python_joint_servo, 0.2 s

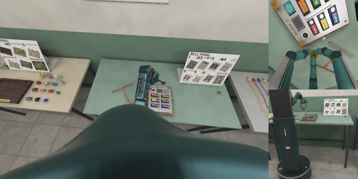R joints 17 20 95 -31 -88 -134, 487 -186 1003, 0 0 -100, -34 94 0, 17, tips 0 -14 152, 15 9 151, -16 9 153. Torso joints 830. Base. Head -7 62. Camera 94 -7 1706, 47 -5 -88, -12 -99 0
arm.servo_j([0.301, 0.348, 1.656, -0.541, -1.542, -2.332])
arm.gripper.move(0.017)
arm.move_thumb(0.000, -0.014, 0.152)
arm.move_index(0.015, 0.009, 0.151)
arm.move_middle(-0.016, 0.009, 0.153)
torso.move(0.830)
base.move(0.000, 0.000, 0.000)
head.move(-0.117, 1.083)

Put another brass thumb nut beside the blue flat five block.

arm.servo_j([0.300, 0.351, 1.649, -0.542, -1.540, -2.329])
arm.gripper.move(0.002)
arm.move_thumb(-0.001, 0.006, 0.141)
arm.move_index(-0.011, 0.001, 0.136)
arm.move_middle(0.017, -0.011, 0.126)
base.move(-0.058, 0.000, -0.003)
